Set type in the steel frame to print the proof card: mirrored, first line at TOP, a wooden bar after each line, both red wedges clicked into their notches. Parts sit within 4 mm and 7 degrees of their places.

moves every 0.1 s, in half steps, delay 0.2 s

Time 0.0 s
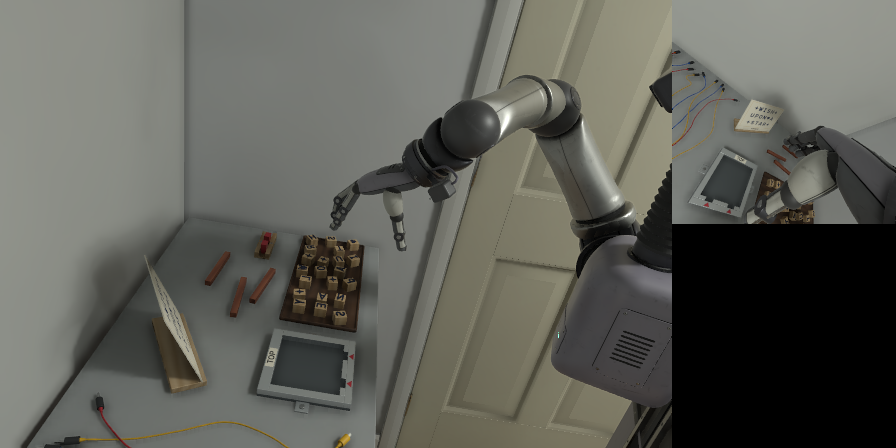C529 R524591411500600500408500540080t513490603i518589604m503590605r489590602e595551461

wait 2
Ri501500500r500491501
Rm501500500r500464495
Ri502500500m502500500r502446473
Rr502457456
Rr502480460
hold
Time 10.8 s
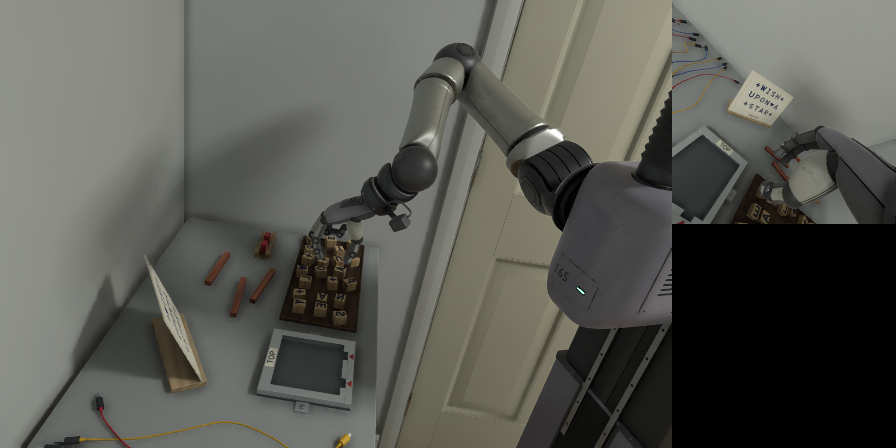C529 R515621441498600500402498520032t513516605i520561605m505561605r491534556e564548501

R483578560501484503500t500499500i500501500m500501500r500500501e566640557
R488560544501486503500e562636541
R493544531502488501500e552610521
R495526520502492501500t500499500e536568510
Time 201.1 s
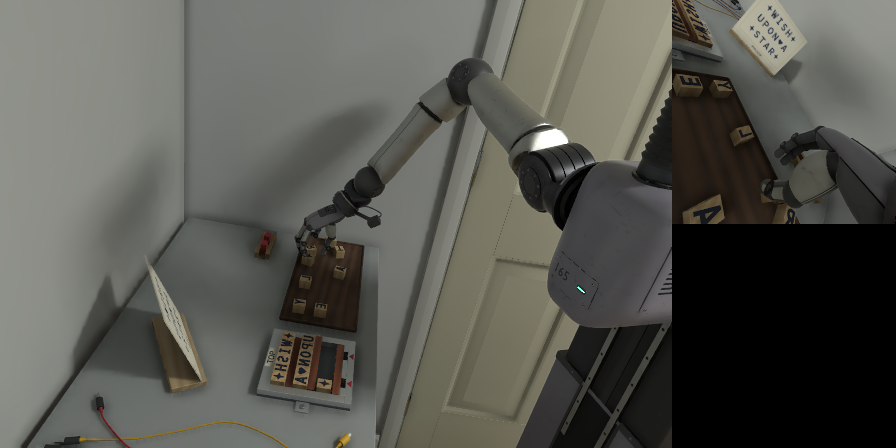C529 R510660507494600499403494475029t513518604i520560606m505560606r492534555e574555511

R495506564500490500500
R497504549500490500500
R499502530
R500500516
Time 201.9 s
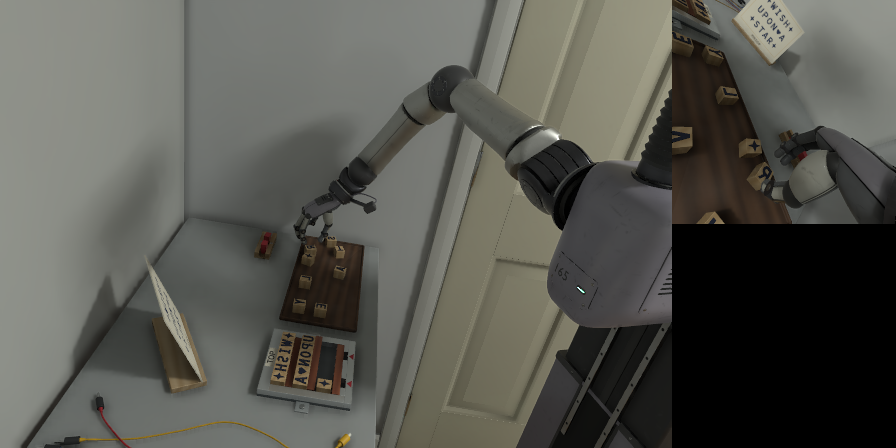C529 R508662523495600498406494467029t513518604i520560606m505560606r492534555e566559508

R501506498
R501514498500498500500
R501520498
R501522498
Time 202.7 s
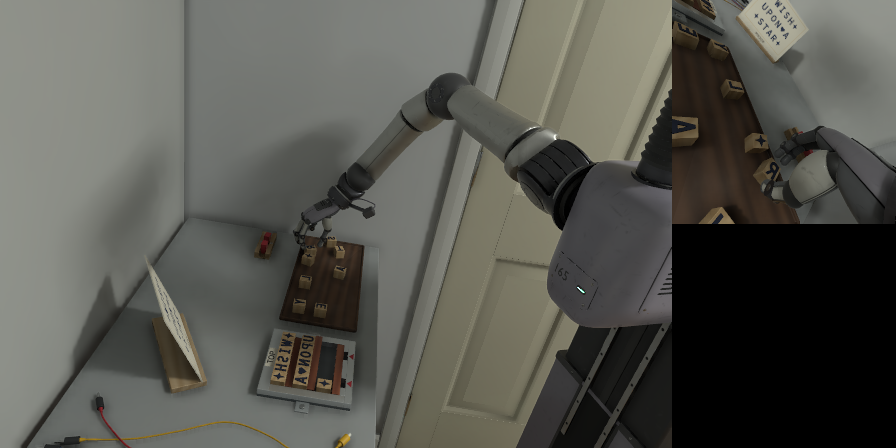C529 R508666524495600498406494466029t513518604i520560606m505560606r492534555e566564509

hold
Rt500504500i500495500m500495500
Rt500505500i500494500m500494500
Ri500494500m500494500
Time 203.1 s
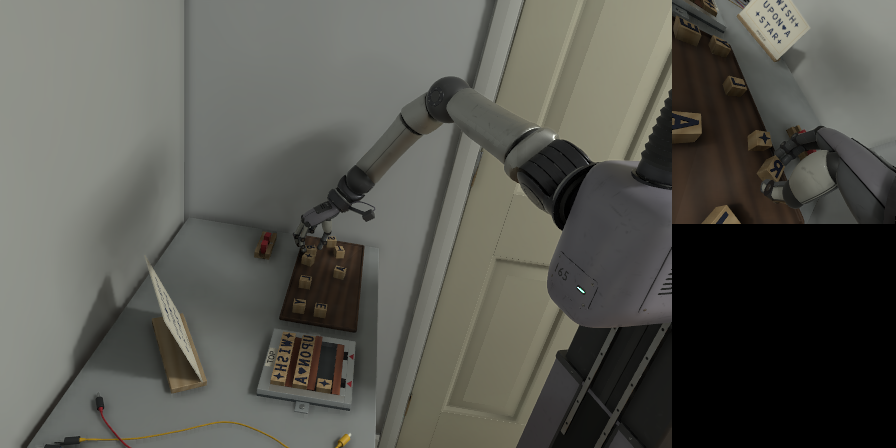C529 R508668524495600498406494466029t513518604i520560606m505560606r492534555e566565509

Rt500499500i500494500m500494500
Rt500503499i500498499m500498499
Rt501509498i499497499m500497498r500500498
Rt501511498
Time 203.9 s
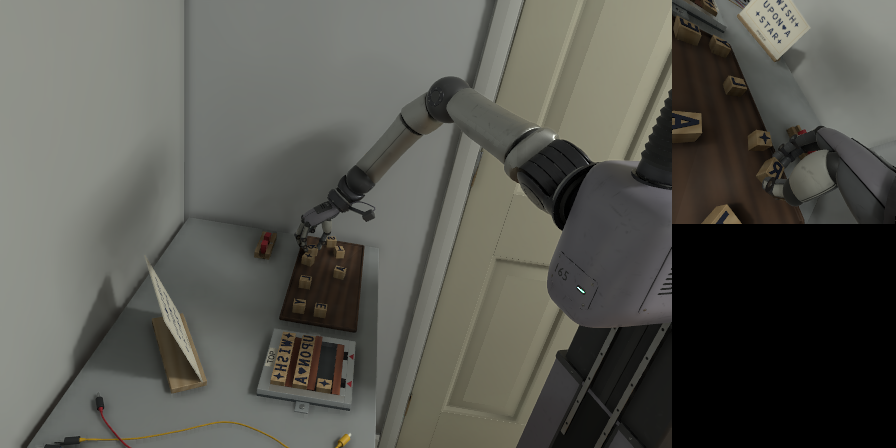C529 R508668524495600498406494466020t513521604i520555606m505555605r492534554e566565509

R502456492e502460489
R503460483503504499500r500500498e505460491
R504470465503508499500e512462495
R506480446500510500500r500501498e515464497
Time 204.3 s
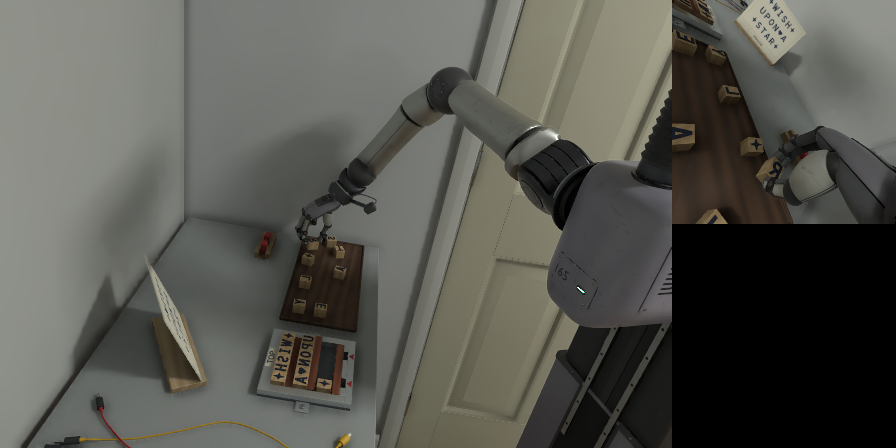C529 R508662523495600498406494466020t513522604i520555606m506555605r492534551e565559507

R510486420500512500500e515464495
R511488398500512500500e511466493
R515488384500512500500m499496499r500501499e498460480
R517486376498512499500e467454453
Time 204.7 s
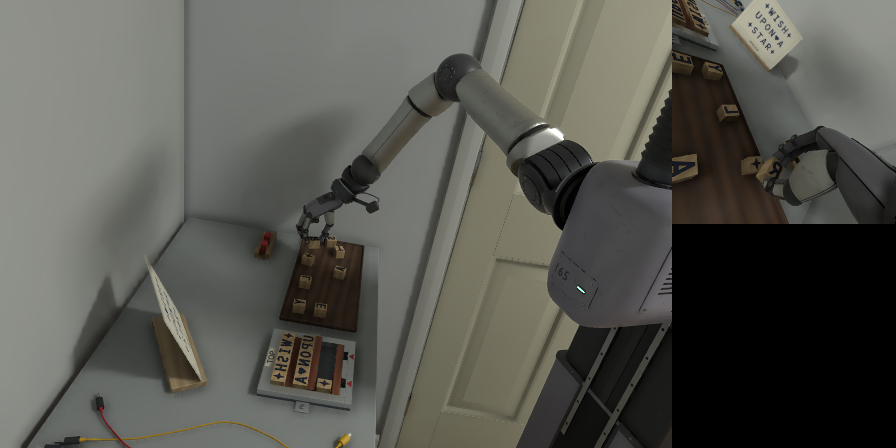C529 R509658517495600499405494470020t513521604i520555606m506555605r492534549e568553506

R518490374498512499500e440452425
R517494373501512498500e426458408
R514496374501512498500e427468399
R516498375501514498500e433476396
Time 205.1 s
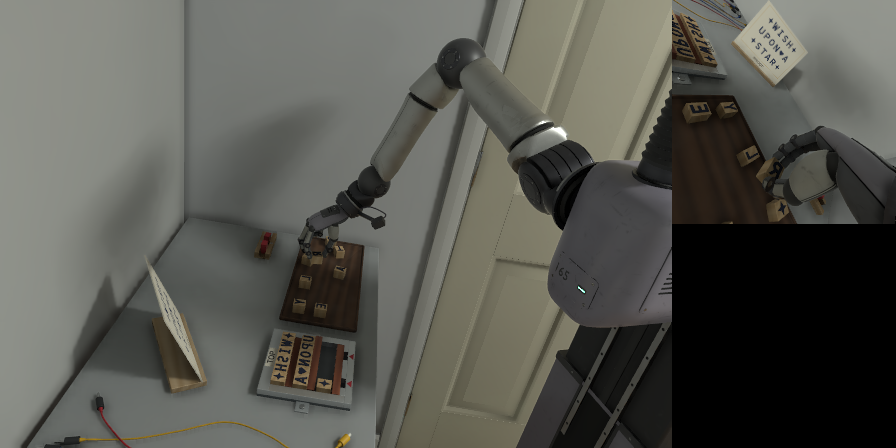C529 R511656498494600498403494477020t513522604i520555606m505555605r492535548e564545499

R517500376500514500500
R517502376500514500500
R517504376500512500500
R516506375500512500500
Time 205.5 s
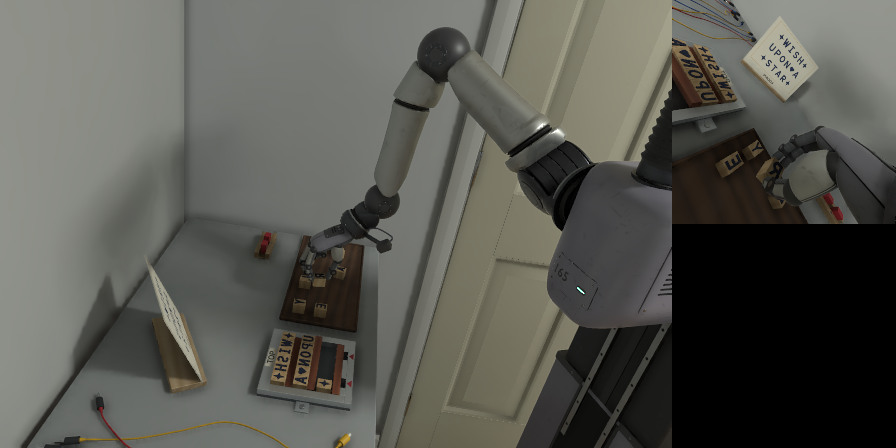C529 R513655476495600499401495484020t513521604i520555606m505555605r492536548e551540482

R516508375500512500500
R516510375500514500500
R517510376500514500500
R518512378500514500500
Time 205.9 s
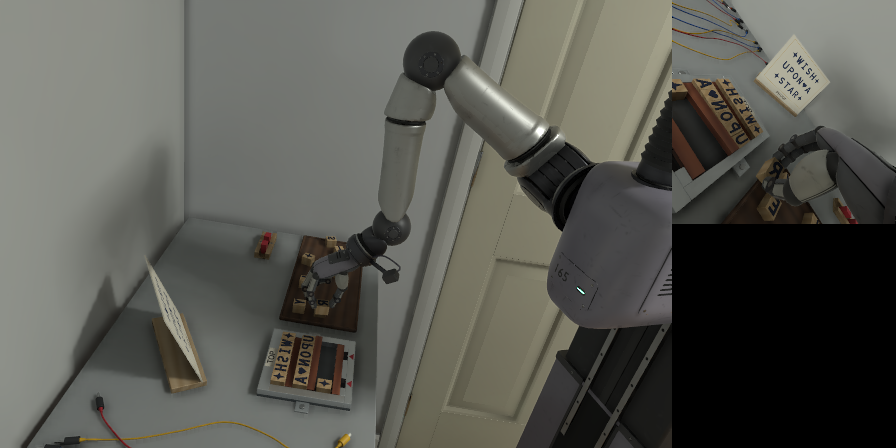C529 R516656452495600500400495492020t513521604i520555606m505555605r492536548e544540462

R517512387498512499500
R516512402498512499500
R511508425500512500500
R508506447500510500500
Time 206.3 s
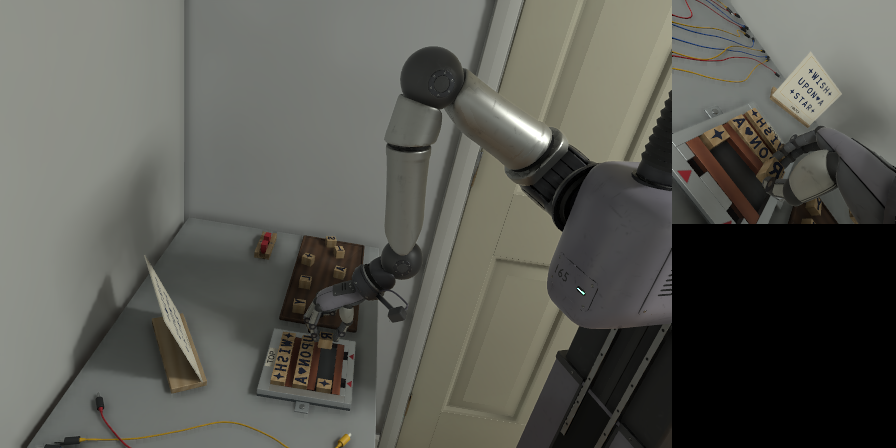C529 R518658431495600500400495500020t513521604i520555606m505555605r492536548e542543442

R505502468
R501500482500504500500
R501500491t499509498m500497499r500501499
hold
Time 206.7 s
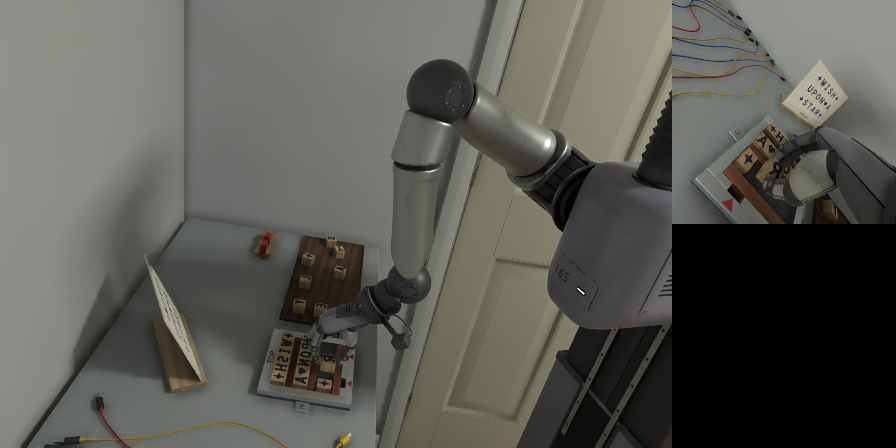C529 R519660421495600501400495506020t513521604i520555606m505555605r492536548e543544432

hold
hold
R502504501499504502500
R501512503499508502500
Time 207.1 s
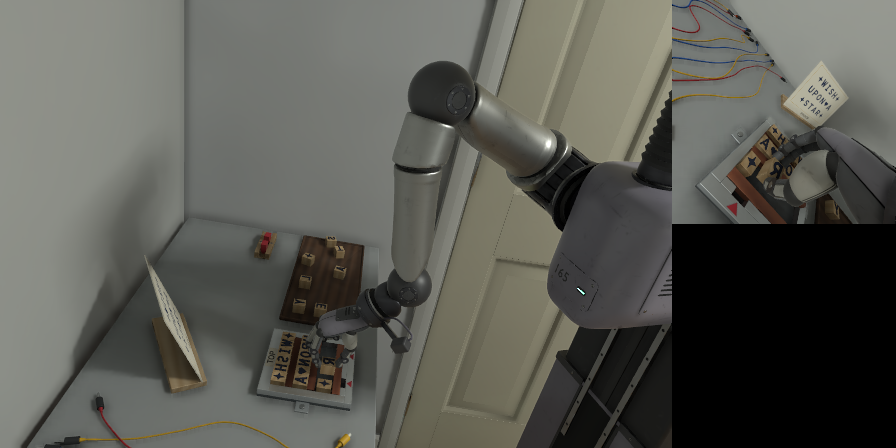C529 R519660420495600501400495507020t511522604i520555606m505555605r492536547e543544431

R499522502499508502500
R500528500
R501528498t502509498m500496499
R500522496
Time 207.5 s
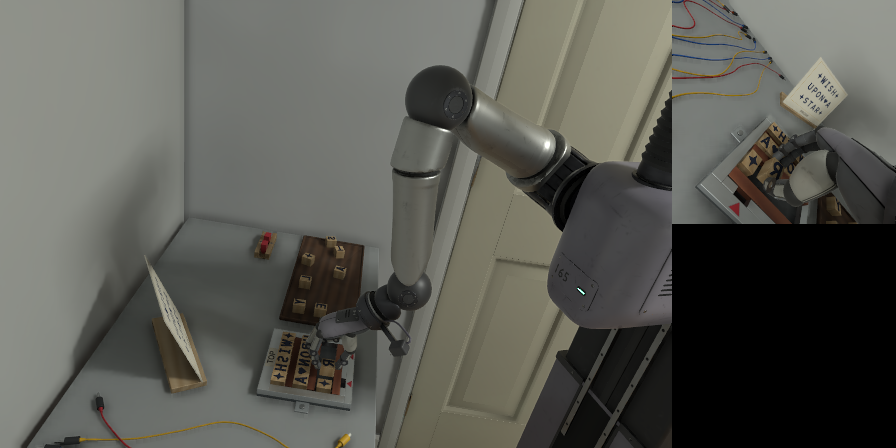C529 R519661420495600500401495510020t511522604i520555606m505555605r492536547e542546430

R500514493
R502510492t501506499i500497499m500497499
Rt500502500i500499500m500499500
R500504496t499499500i500501500m500501500
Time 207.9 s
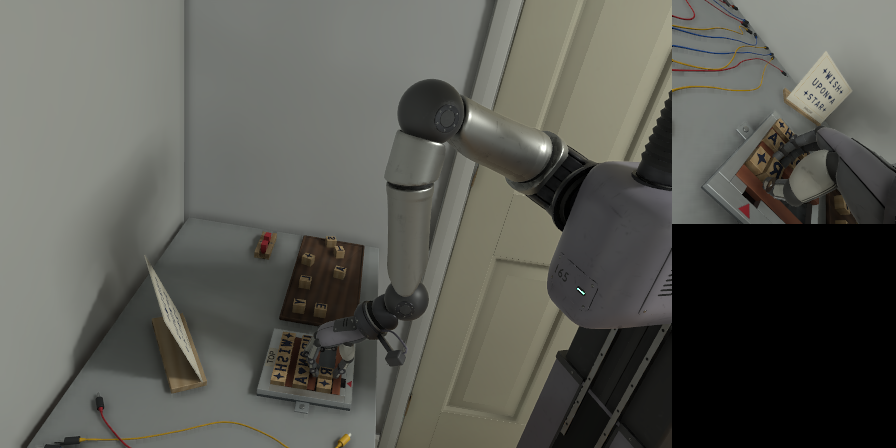C529 R519666420494600500401494511020t512522604i520555606m505555606r492536547e541551429

Rt499498500i500503500m500503501
R499500497t500497500i500504500m500505501
R501496498m500505501
R501492498m500505501
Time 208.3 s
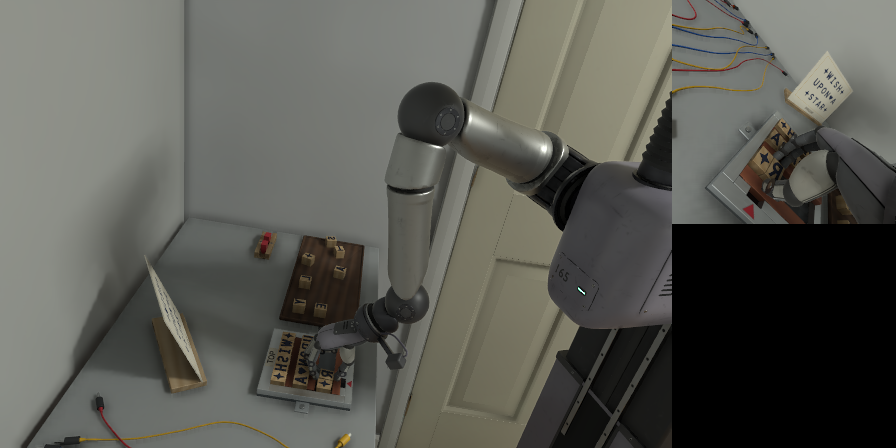C529 R519667419494600500401494512022t512520605i520555605m505554605r492536547e541551429

R501484498t500500499m500505501
R500476500t500501500i500502500m500504500r500499501
R501472505m500502500r500499504
R504472514500502500500
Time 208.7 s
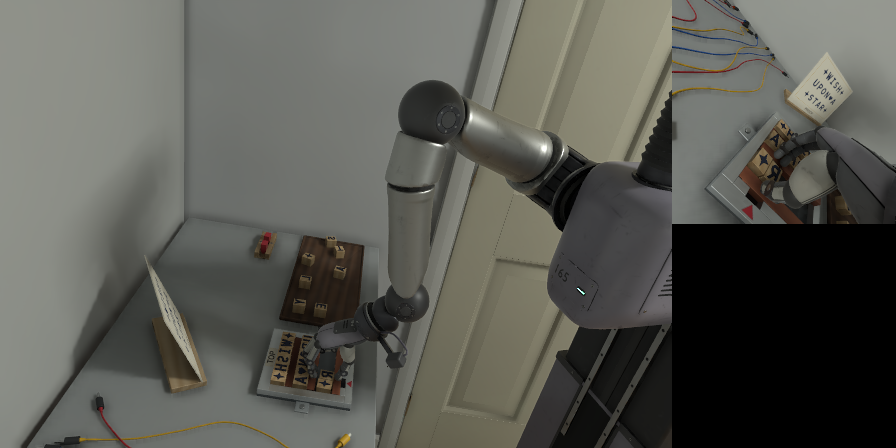C529 R519666419494600500401494511029t512518604i520559606m505559606r492536547e541550429

R504478533t501500500m500499500r500499505
R505482554500504500500r500499504
R508486581500504500500r500499504
R509486603500504500500r500499503
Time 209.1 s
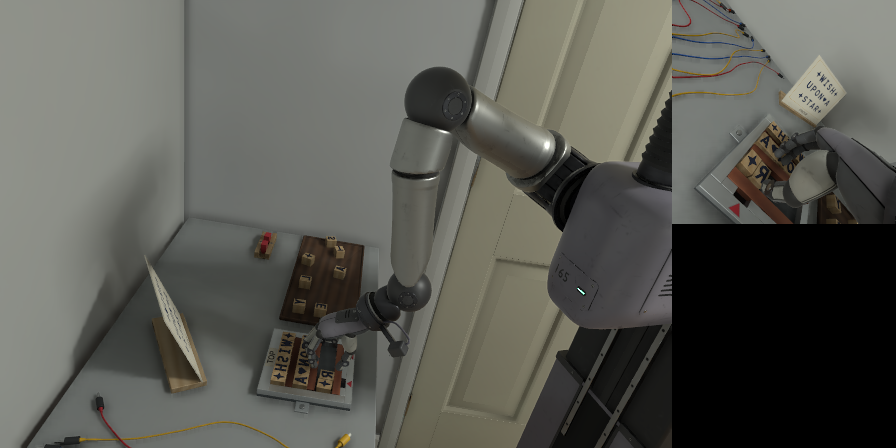C529 R519662420494600500401494512030t512518605i520561606m505561606r492535550e542546431

R510486617500504500500
R511486623500504500500
R512488625500504500500
R514492626500504500500
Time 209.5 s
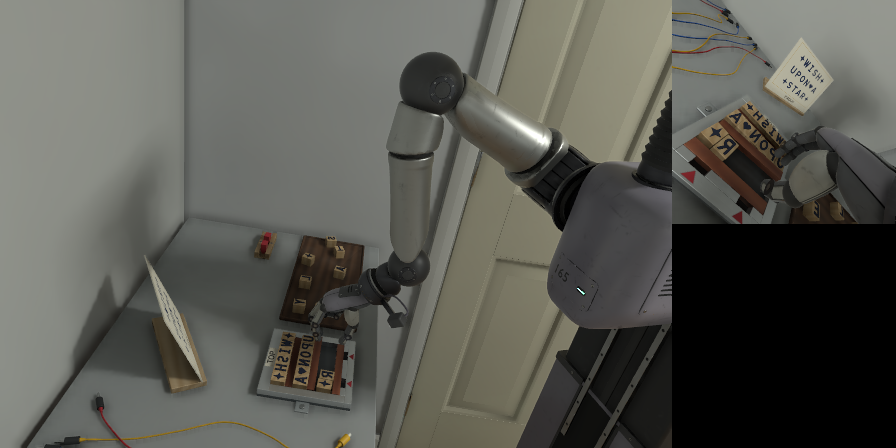C529 R520659437494600500401494514029t513518604i520561606m505560605r492534555e541543443

R513496628503504499500
R513500628503504499500
R511504627502504501500
R512506625500504500500
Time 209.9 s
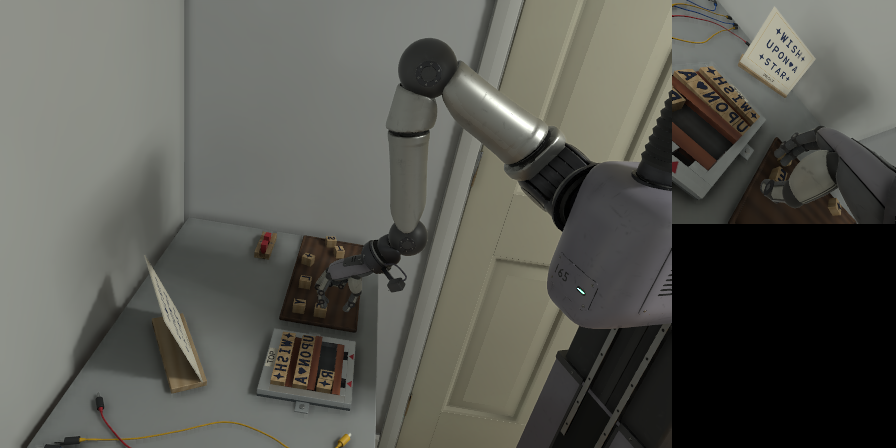C529 R522657459494600500402494516029t513518604i520561606m505560605r492534555e542542460

R512510625500504500500
R510512624500504500500
R510514613503504499500
R511512597503504499500
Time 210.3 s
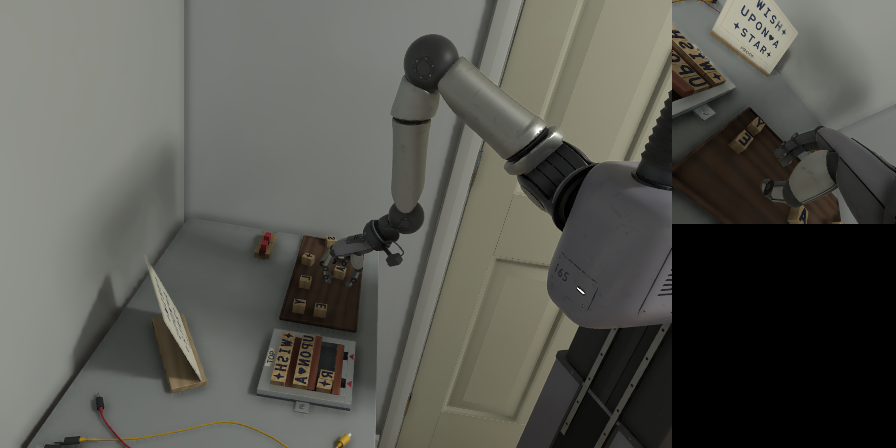C529 R524659481494600500402494519029t513518604i520561606m505560605r492534555e547543476

R509508572500504500500e523514548
R506506552500504500500e520510537
R502504532
R502502517
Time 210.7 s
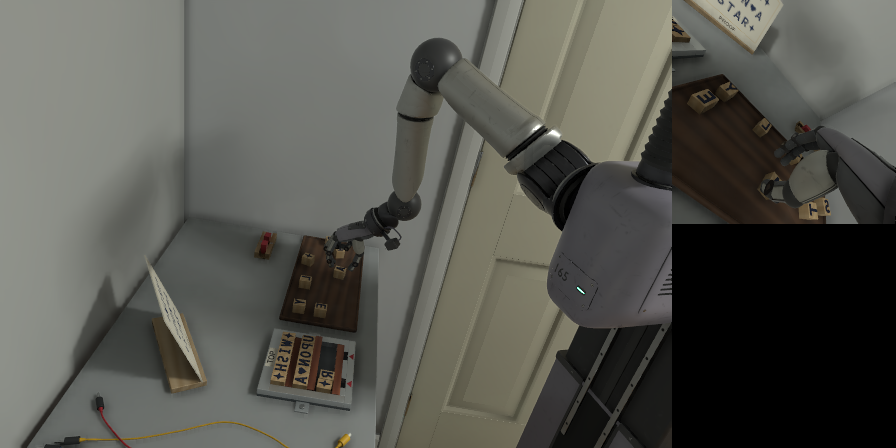C529 R526661498495600501402495520029t513518604i520561606m505560605r492534555e551545487

hold
hold
hold
R502508501500504500500
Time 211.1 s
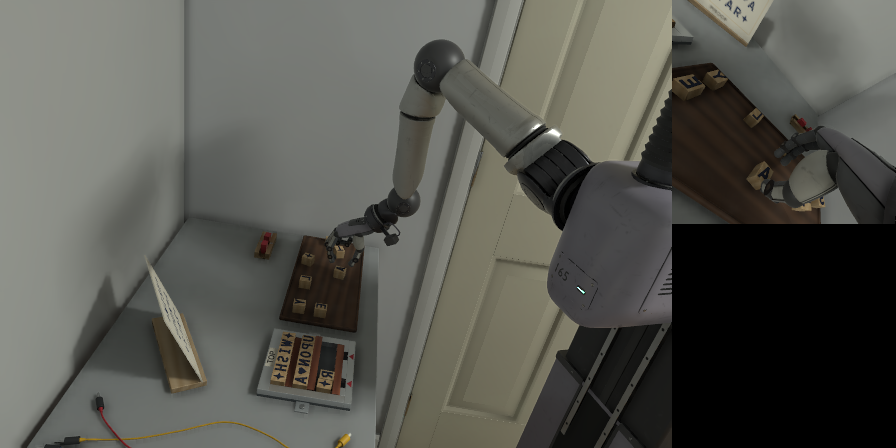C529 R526662504495600501403495522029t513518604i520561606m505560605r492534555e553546490

R501516503500508500500
R500522504
R501524503
R500522500502502501500
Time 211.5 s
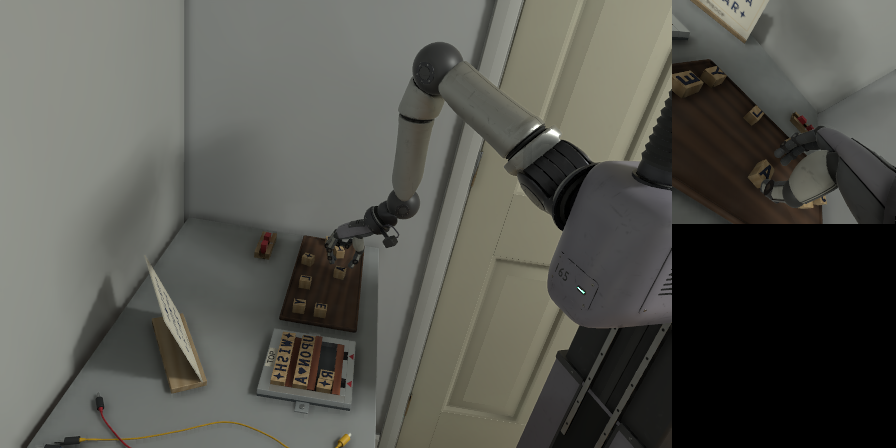C529 R526663504495600501403495525029t513518604i520561606m505560605r492534555e553547490

R501518498
R501510498
hold
hold
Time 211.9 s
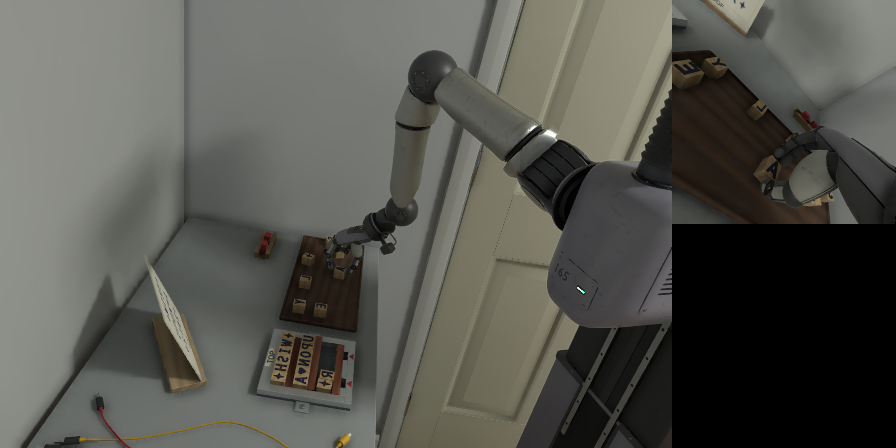C529 R526667504495600501404494526029t513518604i520561606m505560605r492534555e552551492

Rt500504500i500495500m500495500
Rt500505500i500494500
Ri500494500m500494500
Rt500502500i500493500m500494500
Rt500503499i500497499m500498499
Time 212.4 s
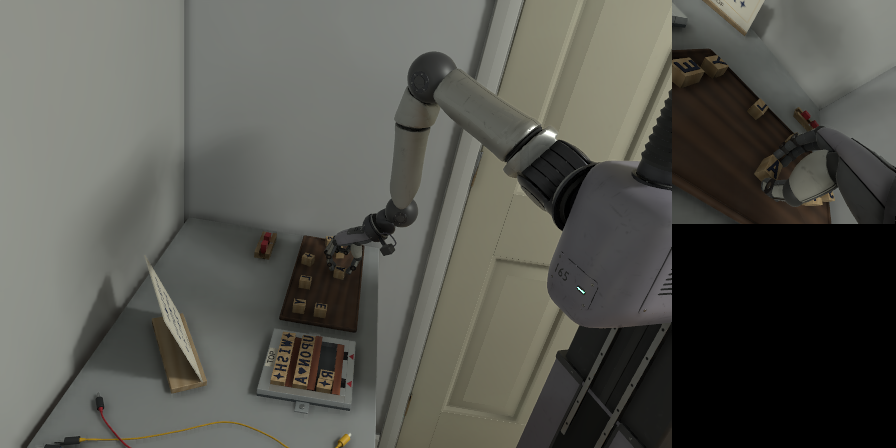C529 R526667505494600502404494526025t513520604i520558606m505558606r492534555e552552492

Rt500508498i500497498m500497498r500500498
Rt501511497
R501492498t501511498i499496499m500496499r500500497
R501484498
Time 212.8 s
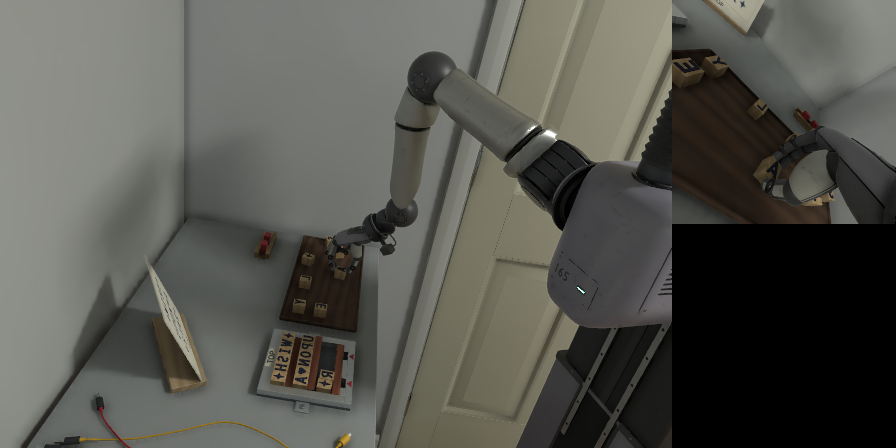C529 R526667505494600502404494526021t513520605i520554606m505554606r492534555e552552492

R499470497t501509498i499495499m500495498r500500498
R499460497r500500498
R501456491
R499458481500498500500r500500498
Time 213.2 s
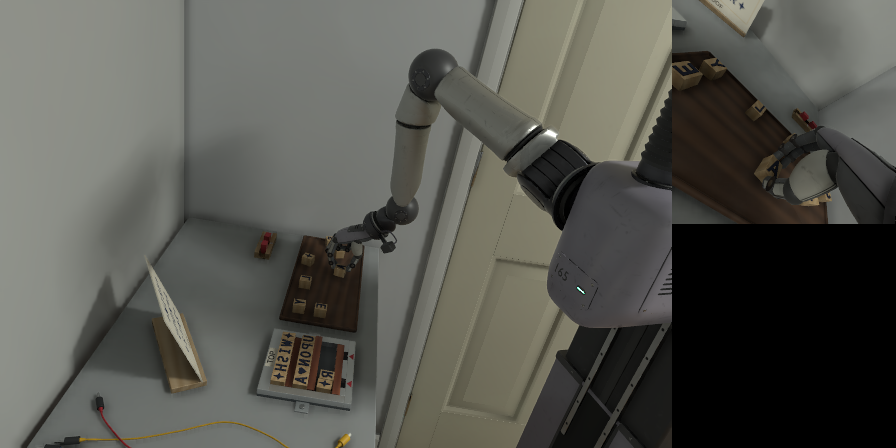C529 R526665505494600502404494526020t513522604i520555605m505555606r492534552e552550491

R499470462500496500500
R496478440500494500500m500496499r500500498
R494484411500492500500
R492484387501492498500
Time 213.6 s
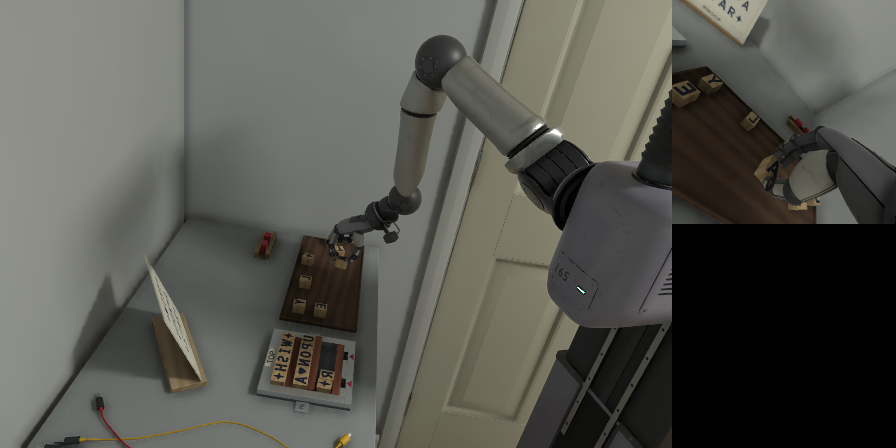C529 R526659502494600501403494525020t513522604i520555605m505555605r492534550e553543487

R493486370500492500500r500501499
R492488363500492500500
R493492361500492500500
R491496360498492499500
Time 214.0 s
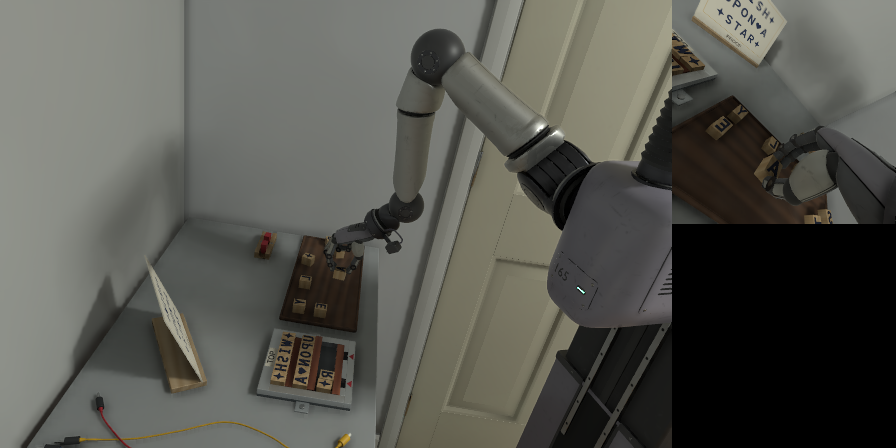C529 R524656485494600501402494521020t513522604i520555605m505555605r492534548e548540477

R491502360498492499500r500501499
R491508360500492500500
R494512360500492500500
R495514363500492500500
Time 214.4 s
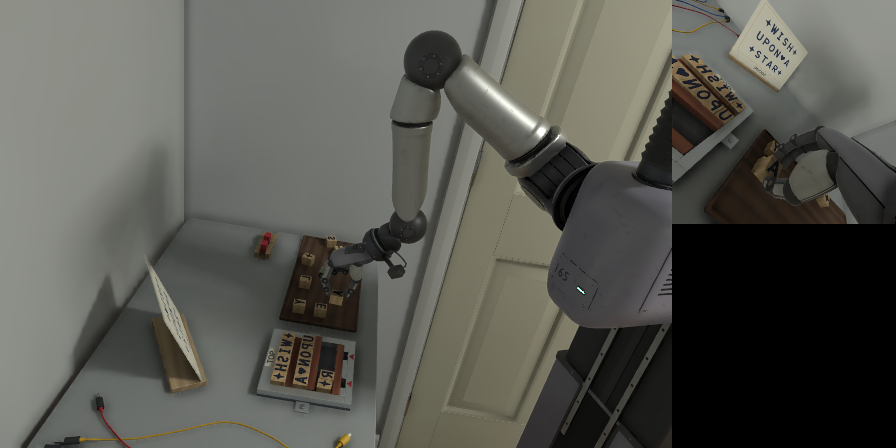C529 R522655461495600501401495516020t513522604i520555605m505555605r492535548e544539460

R495516374498492499500
R496516393
R497512417500494500500
R499508442500494500500
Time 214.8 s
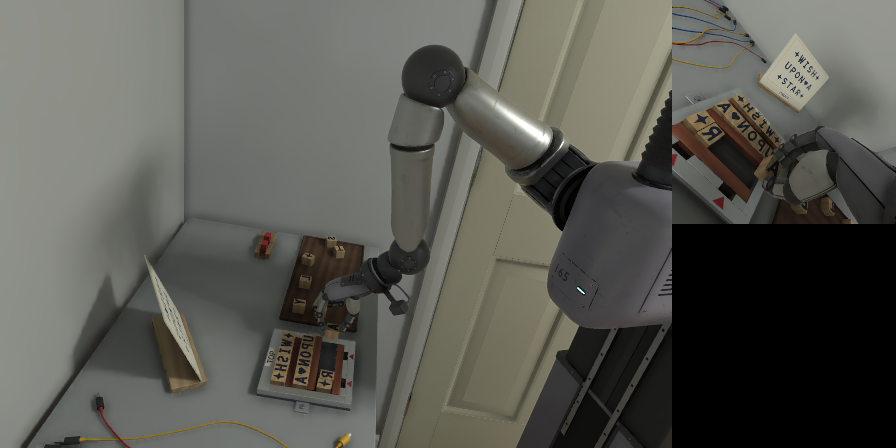C529 R521658438495600501401495512020t513522604i520555605m505555605r492536547e542542442

R499504462
R498502480
R499500490
hold
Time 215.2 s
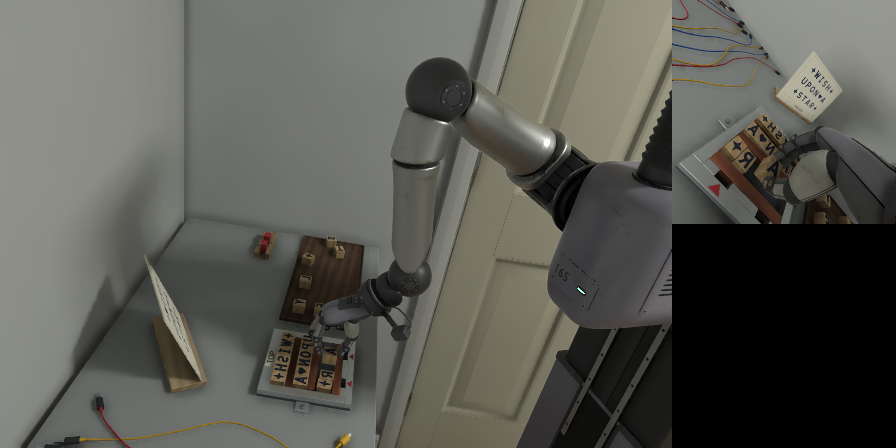C529 R520660427495600501401495509020t513522604i520555605m505555605r492536547e543544433

hold
hold
R503504502
R504510505
R504520505
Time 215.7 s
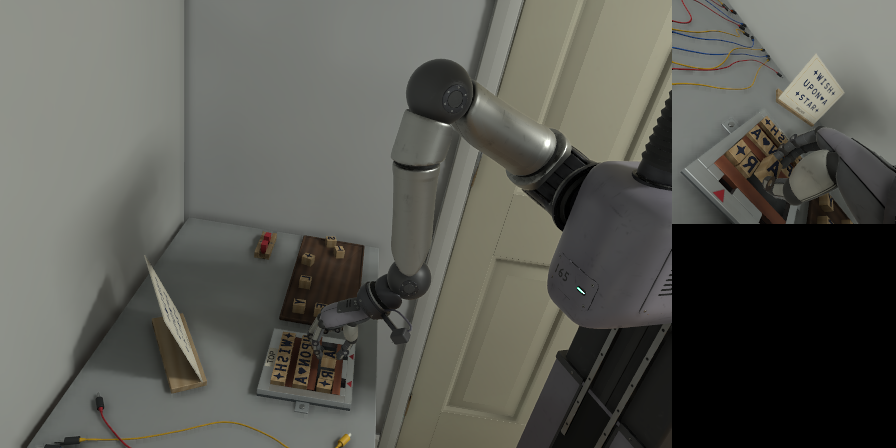C529 R520660425495600501400495508020t513522604i520555605m505555605r492536547e543544432

R502528501
R501528498
R500524496
R501514494
